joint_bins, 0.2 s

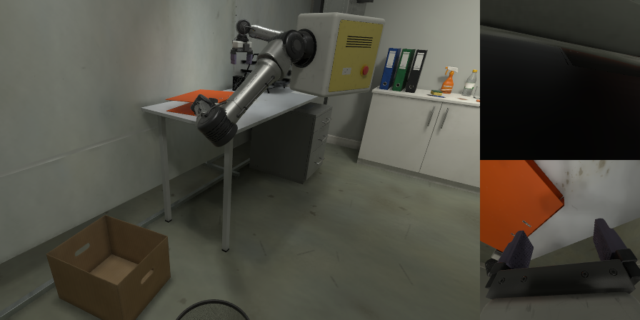R joints 91 7 -78 68 -94 102 -119, 597 16 988, 0 0 -100, 0 -100 0, 94. L joints -14 51 -3 119 104 -41 120, 405 277 782, 49 -80 -34, 85 52 -2, 2. Torso joints 227. Camera -725 983 1120, 73 -55 -40, -58 -81 5

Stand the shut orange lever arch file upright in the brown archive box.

128 127 128 127 128 128 128 255 128 139 128 134 121 131 144 0 128
